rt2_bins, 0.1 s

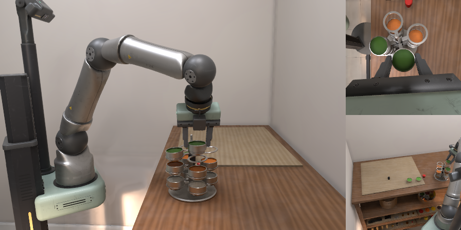R 325 -443 176, 19 38 -91, 90 -44 0, 52. Base. Camera -73 -1094 406, 44 88 -19, 89 -45 -3

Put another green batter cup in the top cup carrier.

0 128 128 122 128 128 128 156 128 128 128
